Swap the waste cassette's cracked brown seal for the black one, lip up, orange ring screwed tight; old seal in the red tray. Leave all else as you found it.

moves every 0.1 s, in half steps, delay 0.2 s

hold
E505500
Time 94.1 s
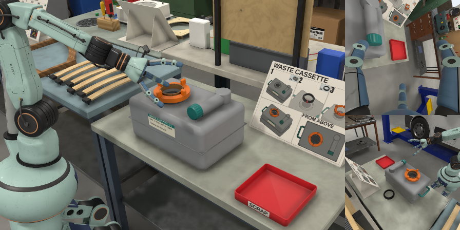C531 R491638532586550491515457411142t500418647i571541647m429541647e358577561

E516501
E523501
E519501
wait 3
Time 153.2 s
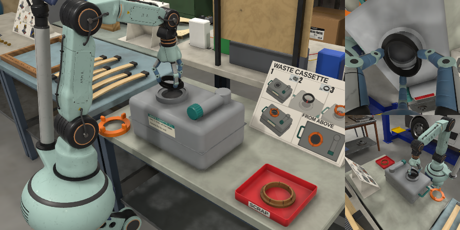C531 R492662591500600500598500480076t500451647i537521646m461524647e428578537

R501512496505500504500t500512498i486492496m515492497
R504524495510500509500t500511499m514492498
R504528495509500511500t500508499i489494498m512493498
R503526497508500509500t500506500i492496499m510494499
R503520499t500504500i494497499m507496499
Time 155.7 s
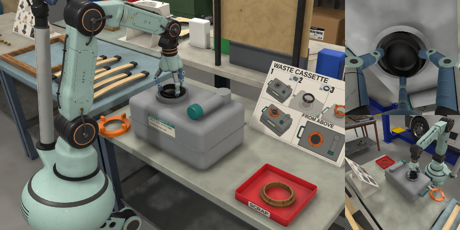C531 R493672591500600499598500480078t500450647i539522646m460524647e431579538

Rt500502500i497498500m503499500
Rt500499500i501500500m499500500
Rt500498500i502502500m498501500
Rt500496500i504503500m496502500
Rt500489500i512508500m489506500
Rt500483500i516510500m483509500
Rt500490500i512507500
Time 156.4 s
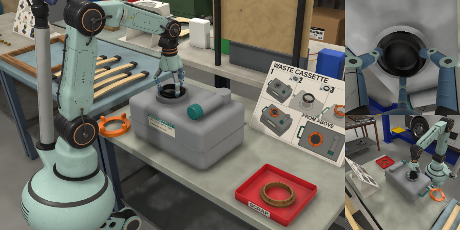C531 R493672590500600499598500480083t500447647i541523646m458525646e430579538

Rt500497500m494503500
Rt500502500i501500500
Rm501499500
Rm501499500
hold
hold
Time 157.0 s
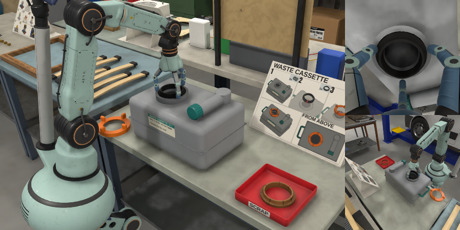C531 R493672590500600499598500480113t500436647i556532647m444532647e430579538

R491482503502496501500t500492500i507504500m494504500
R475464507502490501500t500484500i517510499m483509499
R447458515502474501500t500473493i524514492m476514492
R423460524502456501500
R413466529501444503500t500487494m490506494
R411472528501438503500t500496498
R414478527501436503500t500498498i502501499
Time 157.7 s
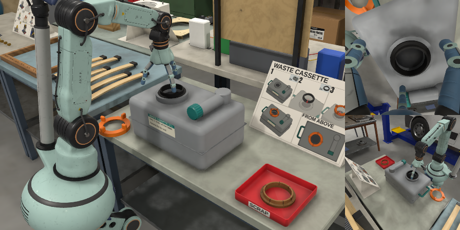C531 R482664594500600501600500500142t500411642i577544642m423545642e424577533

R418482526502436501500t500500499
R421488525501436503500
R421498525501436503500
R425510524501438503500
R425522524502436501500
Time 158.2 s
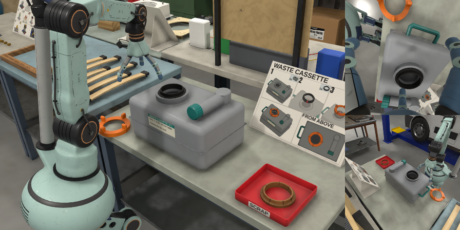C531 R457658602499600501579501561142t500406639i581547639m419547640e421576525

R428540523502436501500
R432556522502438501500
R437574520502438501500
R441588519500440500500
R448602517501444498500
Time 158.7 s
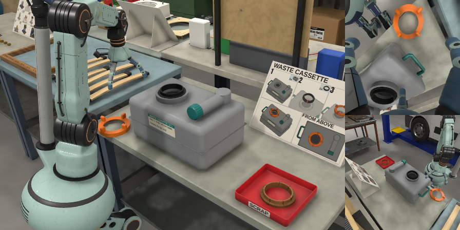C531 R437668608499600500531500595142t500406639i581547639m419547640e424577529

R456608513501452498500
R468600509500468500500
R475594507502482501500
R479580506502492501500
R484566505502496501500
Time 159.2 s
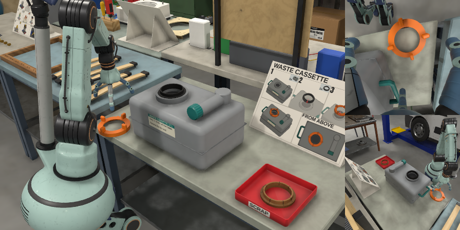C531 R426696612500600499489501599142t500406639i581547639m419547640e425580546

R489550503
R491536501
R496520501
hold
hold
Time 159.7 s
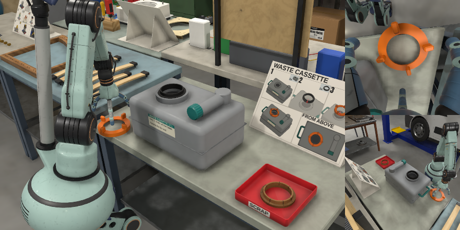C531 R422710613500600500485500599142t500406639i581547639m419547640e426583555

hold
R499516502i499500500m502499501
R501534503t500504502i494497503m508495504
R501544503t500501501i499500501m502499502
R500546500t500505503i494496504m507496504
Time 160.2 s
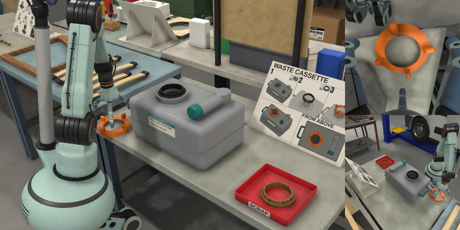C531 R422714613500600500486500599142t500407639i580546639m421546641e426584559

R500540500t500509504i488493506m513493505
R500534500t500500501i501500500m501499500
R500526500t500504502i495497503m503498502
R500518500t500495498i507504497m490506496
R500510500m493504497
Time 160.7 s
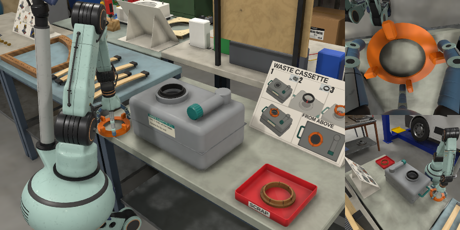C531 R422725614500600500486500599142t500412643i574543643m428541644e427589568

hold
hold
hold
Rt500510505i495497503m505497503
Rt500514505i490494505m510494505
Ri490494505m510494505
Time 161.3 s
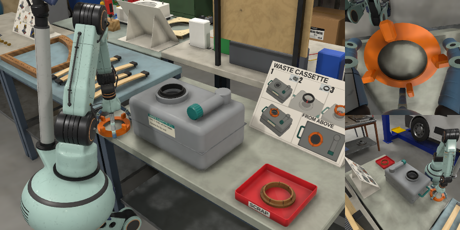C531 R422726614500600500485500599142t500411642i578545642m422545642e427589569

Ri492496503m508495503
Rt500491497i496498502m503498501
Rt500496499i489493504m509495503
Rt500505502i483490506m516492505
Rt500511504i477487506m522488506
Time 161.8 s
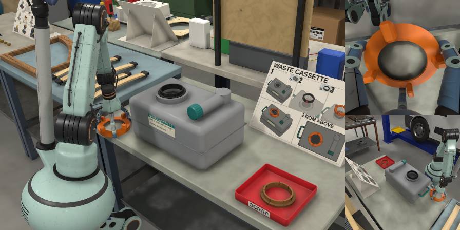C531 R422726614500600500485500599142t500416644i571541645m430540646e427589569

hold
Ri478490505m521490505
R500498500
R500482500i479491505
R500462500500498500500
R500436500499490502500
R500416500499482502500
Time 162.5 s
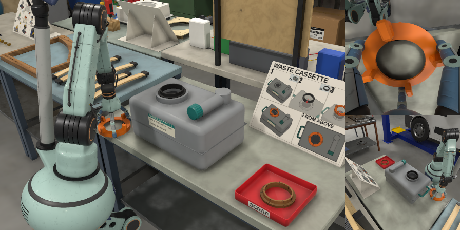C531 R422723614500600500485500599142t500416645i569537647m432537647e427587565

R500394500501474503500
R502380501501466503500
R504376499501462504500
R509374499501460504500
R520376496501462503500
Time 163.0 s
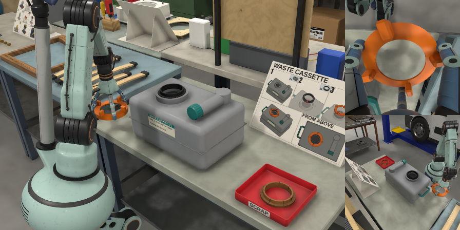C531 R422696613498600501463499593142t500416645i569537647m432537647e425579543

R532378491501464503500
R551388485501470503500
R572406479502478501500
R595436472501486498500
R613468467501494496500
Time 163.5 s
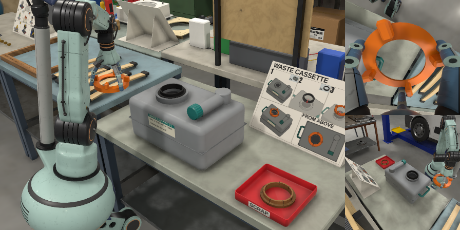C531 R431664610495600501436496577142t500416645i569537647m432537647e423577526

R623494464
R623508462499500496500
R621516463498502493500
R614520465498502493500
R605522466498502493500
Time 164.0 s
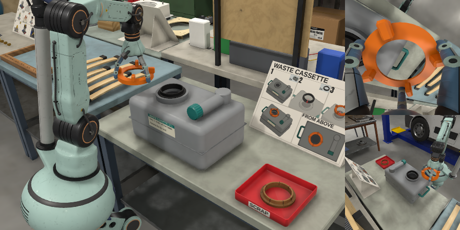C531 R462658601496600502432495573142t500416645i569537647m432537647e421576528

R593524471497504495500
R577522476497504495500
R563520480497502495500
R547516484497502495500
R533512488
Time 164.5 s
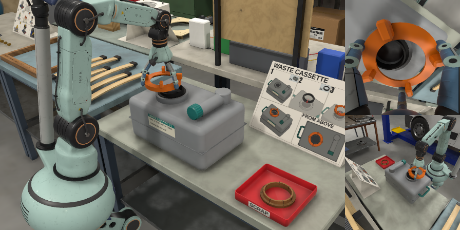C531 R486664593498600501433498575142t500416645i569537647m432537647e427578535

R518506495
hold
hold
hold
R497508501
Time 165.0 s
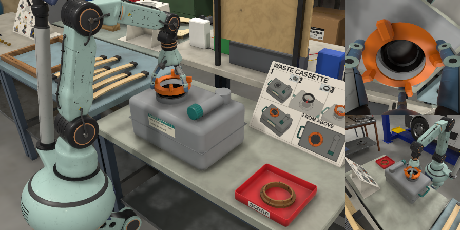C531 R492666591500600500434500575142t500416645i569537647m432537647e429579537

R495518503
R495524503
R497522501
R500518500
R500516500
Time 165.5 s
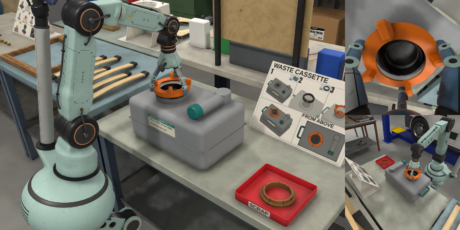C531 R491670592500600500434500575142t500416645i569537647m432537647e430579538

R500514500
R500510500500506500500t500511504m520491505
R500508500500524500500
R501508503498548499500
R504506501497576501500
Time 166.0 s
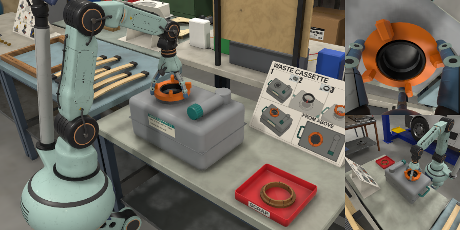C531 R491673592500600500435500576142t500416645i569537647m432537647e430579538

R504504499500596500500
R504504499500606500500t500510503m519488505
R504504499499608502500
R504504499499608502500
R503504499500602500500
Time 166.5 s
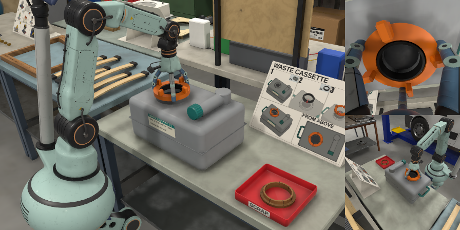C531 R492673592500600499512501599142t500416645i569538647m432539647e431580539

R503504497500580500500
R503504499499552502500
R503498499499528502500m519488505
R501494498
hold
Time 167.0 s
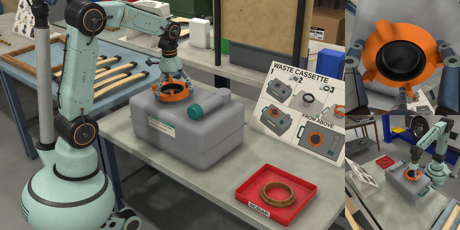C531 R492673592500600500574500567142t500416645i568537647m432538647e431580539

hold
R500500500500500500500
Rm518488504
hold
hold
Rt500510503i483493504m516490504
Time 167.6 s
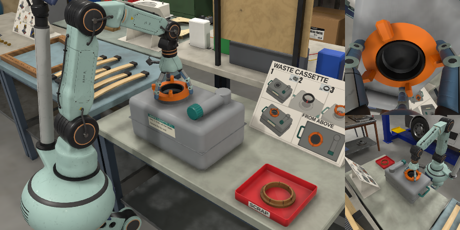C531 R492673592500600500575500566142t500416644i568537647m432538647e431579539

Rt500504501i493497502m506496502
Rt500499500i501500500m499500500
Rt500497500i502501500m498501500
Rt500496498i504502499m496502499
Rt500488493i512508493m488508493
Rt500482486i520514485m480513486
Rt500486489i517512487m483511487
Ri510507491
Rm497503496
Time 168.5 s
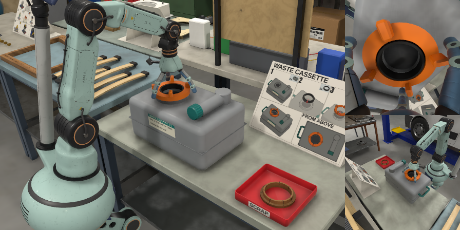C531 R492673592500600500575500566142t500397632i587550636m413550636e431579539

R500498500
R501482498507500492500
R501464498517502480500t500501501
R504450501529502469500
R508444507536500461500
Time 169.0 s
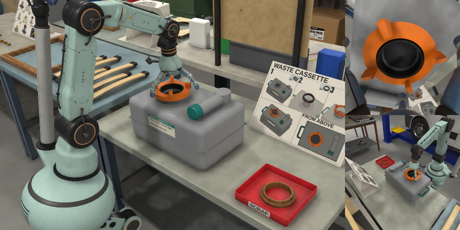C531 R493669592507600506575491565142t500395631i590551633m411552633e426578535

R508450507537500455500
R503458503537500455500
R489468507533496462500
R475478519526490471500
R465488550516480484500
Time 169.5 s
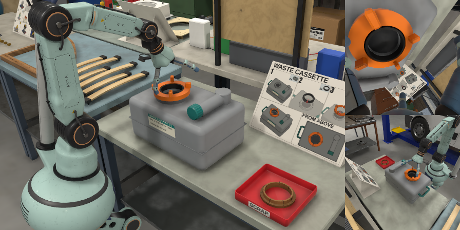C531 R494657595542583537562444555142t500396632i590551633m411552633e407576518

R464496579506472494500
R486502596502474501500
R511502602499480502500
R544502594502492501500
R572502571502504501500
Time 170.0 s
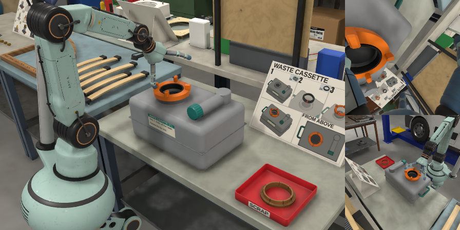C531 R489655613539577551547436561142t500394630i590551633m411552633e411576517

R596502535502514501500t500503502
R613502502503520499500t500504502
R610500466503526497500
R601500434501530498500t500504502
R578500407501530498500t500503502
